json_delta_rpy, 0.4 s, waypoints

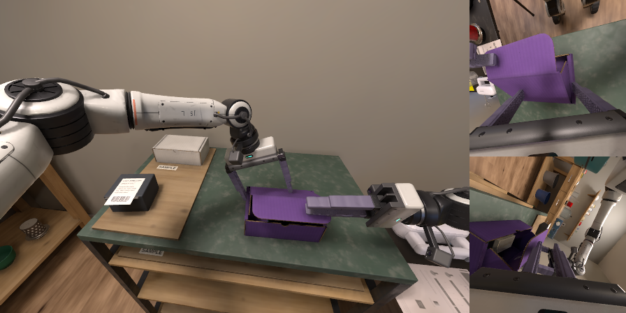R 439 -119 1059, 4 98 -20, -34 20 92, 30. L 537 -24 991, 3 -37 -93, -3 93 -37, 126. Base. Camera 154 13 1374, 81 12 -57, 15 -99 0

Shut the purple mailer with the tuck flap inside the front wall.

{"right": {"position": {"x": -2.0, "y": 10.4, "z": -28.8}, "rotation": {"roll": 0.0, "pitch": -25.0, "yaw": -0.4}}, "left": {"position": {"x": -1.2, "y": 0.8, "z": -19.9}, "rotation": {"roll": -1.6, "pitch": 0.5, "yaw": -0.5}, "grip": 1.00}, "base": {"forward": -0.1, "left": 0.0, "turn_left": 0.0}}
